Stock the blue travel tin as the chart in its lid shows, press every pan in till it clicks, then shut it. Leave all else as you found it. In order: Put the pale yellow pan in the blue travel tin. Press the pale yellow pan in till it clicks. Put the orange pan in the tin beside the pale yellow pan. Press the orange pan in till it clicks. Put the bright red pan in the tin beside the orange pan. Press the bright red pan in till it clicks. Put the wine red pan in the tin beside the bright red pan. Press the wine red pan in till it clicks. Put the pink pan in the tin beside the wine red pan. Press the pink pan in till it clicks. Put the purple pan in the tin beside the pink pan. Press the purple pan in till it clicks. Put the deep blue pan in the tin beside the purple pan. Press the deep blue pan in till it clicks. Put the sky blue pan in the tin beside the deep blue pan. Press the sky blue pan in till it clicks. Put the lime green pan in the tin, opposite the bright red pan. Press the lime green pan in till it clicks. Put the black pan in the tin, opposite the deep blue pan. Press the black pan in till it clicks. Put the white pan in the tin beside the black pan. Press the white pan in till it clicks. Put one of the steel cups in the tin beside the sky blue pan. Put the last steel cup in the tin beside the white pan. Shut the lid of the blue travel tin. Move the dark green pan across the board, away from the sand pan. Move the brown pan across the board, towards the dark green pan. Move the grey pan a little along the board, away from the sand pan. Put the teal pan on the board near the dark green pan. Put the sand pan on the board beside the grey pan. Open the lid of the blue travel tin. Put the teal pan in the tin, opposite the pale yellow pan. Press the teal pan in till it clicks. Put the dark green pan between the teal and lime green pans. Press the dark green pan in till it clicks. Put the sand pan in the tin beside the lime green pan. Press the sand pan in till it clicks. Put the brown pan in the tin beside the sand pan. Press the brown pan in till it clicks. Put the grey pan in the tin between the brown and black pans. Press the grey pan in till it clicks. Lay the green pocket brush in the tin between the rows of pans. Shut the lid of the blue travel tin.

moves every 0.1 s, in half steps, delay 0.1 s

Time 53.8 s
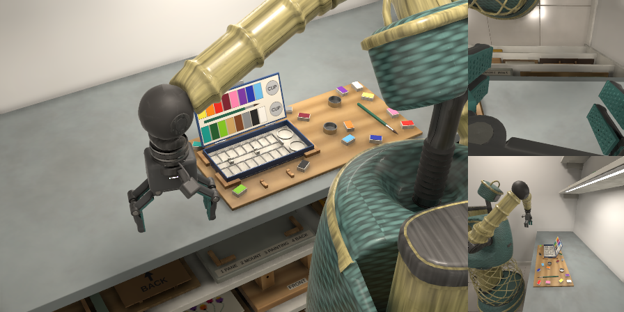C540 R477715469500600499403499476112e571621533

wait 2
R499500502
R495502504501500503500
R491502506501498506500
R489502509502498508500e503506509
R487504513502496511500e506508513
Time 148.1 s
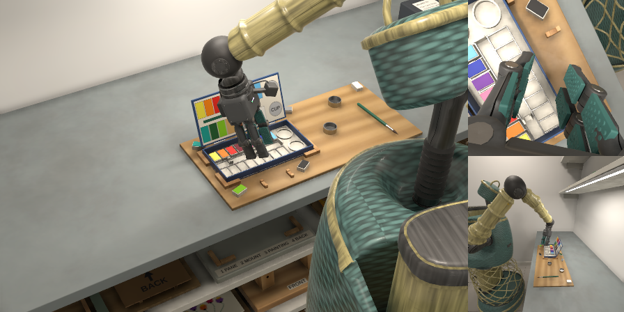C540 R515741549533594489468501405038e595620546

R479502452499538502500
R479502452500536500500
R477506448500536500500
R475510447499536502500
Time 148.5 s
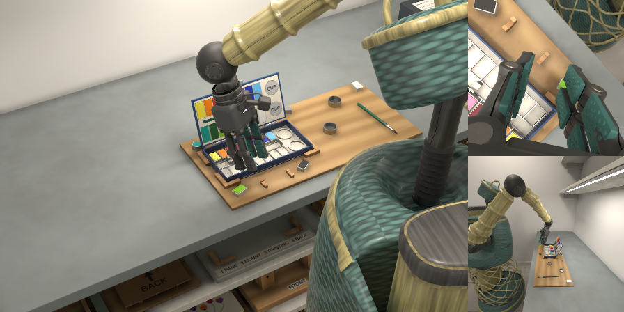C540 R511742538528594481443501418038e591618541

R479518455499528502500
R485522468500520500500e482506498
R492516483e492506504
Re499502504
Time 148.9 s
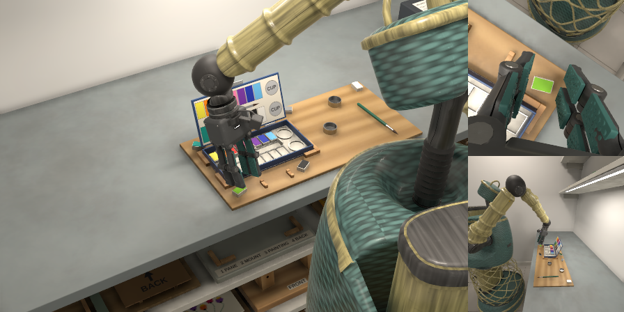C540 R507746531525594477430501428038e587618540

R502500501499500502500
hold
R500502500
R501514498
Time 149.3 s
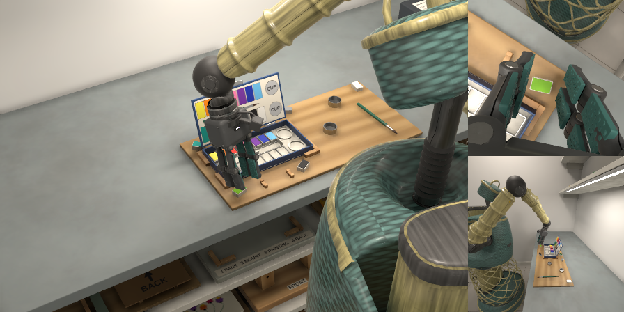C540 R507746531524594476430500428038e587618540

R501526498
R500530500
R500526500
R501516498
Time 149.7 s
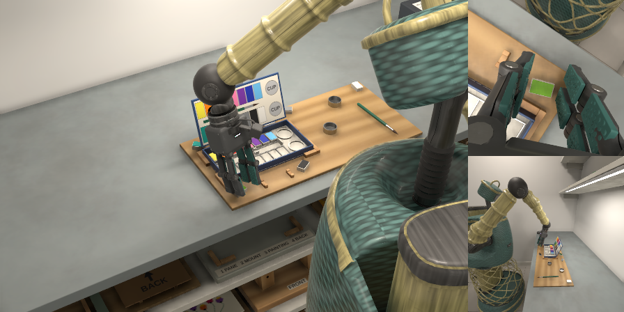C540 R507752531525594476430500428038e585620542

R500508500
R500502500
hold
R500500500500498500482
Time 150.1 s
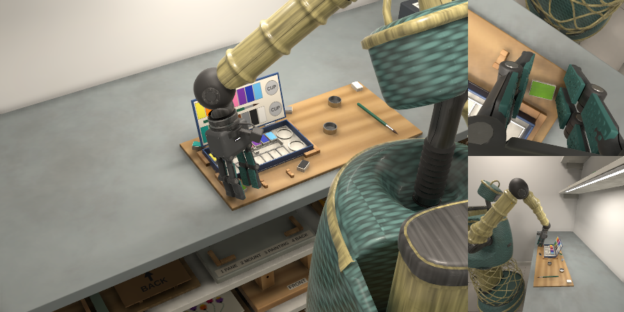C540 R508753531524594476431500428038e584621542

R500500500
R500500500500500500500
hold
hold
hold
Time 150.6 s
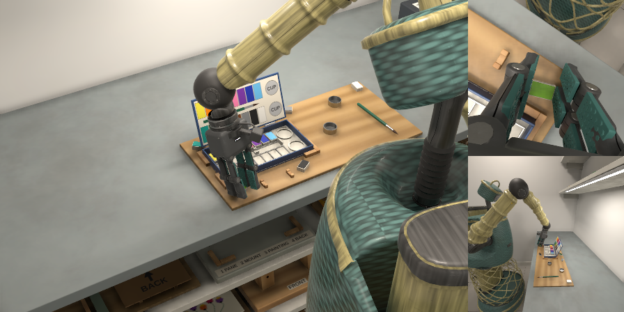C540 R508753531525594476431500428029e584621542

R500492500
R500484500
R500470500
R500462500
R499464504500492500500
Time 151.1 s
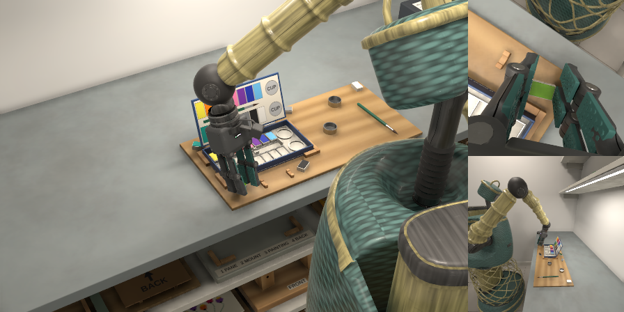C540 R508748531524594476431500428029e587618540

R501474510500484500500
R501484513499480497500
R502490516499478497500e503508509
R501492517500474500500e504510512
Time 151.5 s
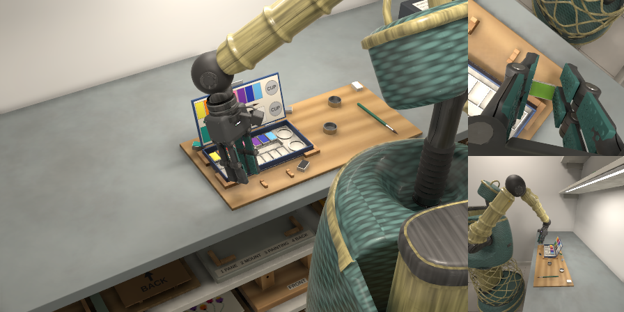C540 R508743533528594479440500420029e588618541

R501492520500472500500e505506511
R504494519500470500500
R502496518500470500500
R501498520500468500500
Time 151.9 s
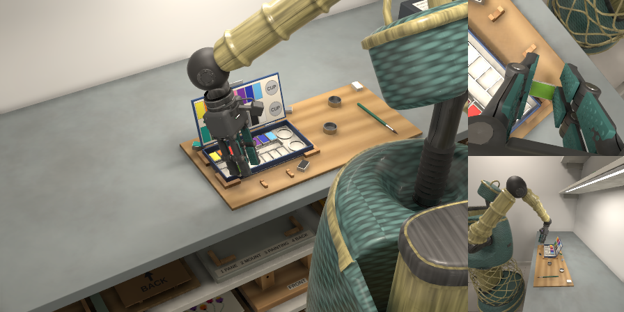C540 R508742537531594485458500409029e589620543

R501498520500466500500
R501498520501464498500
R502498523501464498500e502508511
R502500523500464500500e506510513
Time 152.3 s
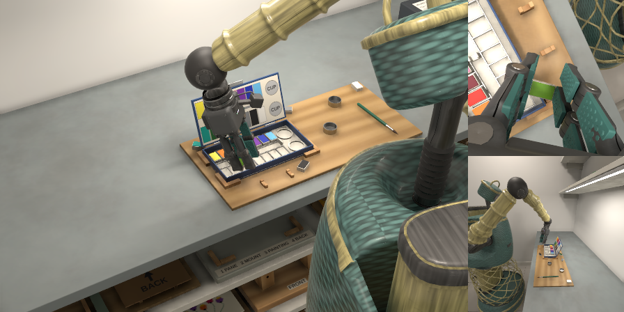C540 R509741542534594494483500401029e589621545

R502502523500462500500e507508512
R500502522502462501500e506508509
R500500522502464501500e508506510
R503502521500468500500
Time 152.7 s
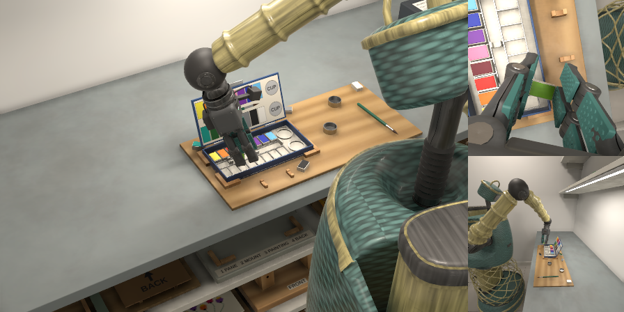C540 R509742547534594505515500401029e590623547

R503504521500470500500
R502506518500472500500
R501506517500474500500
R502508516500476500500
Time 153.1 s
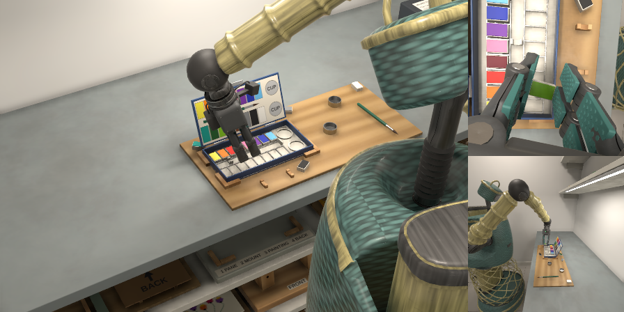C540 R509743551532594511533500406029e592624549

R500510514501478498500
R501514510501482498500e502510511
R500516507500486500500
R501510506
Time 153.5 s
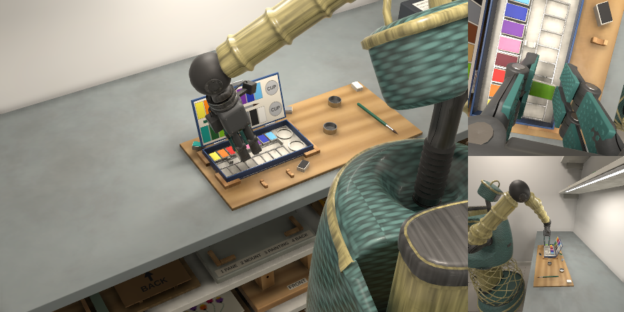C540 R509745554531594516547500412029e592627551

hold
hold
R501510498
R501520498
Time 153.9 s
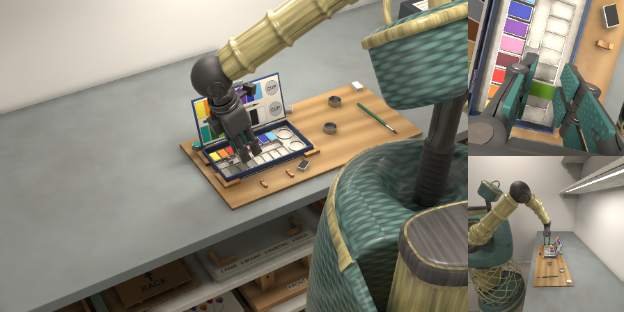C540 R510746554530594516549500413029e592627552

R501522498
R500518500
R500514500
R500510500
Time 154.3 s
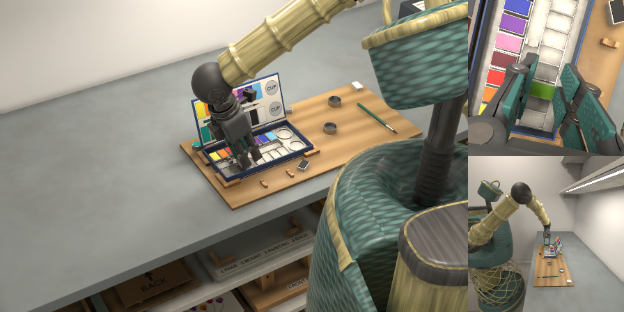C540 R510751554530594516549500413029e590628552

hold
R501502498
hold
hold
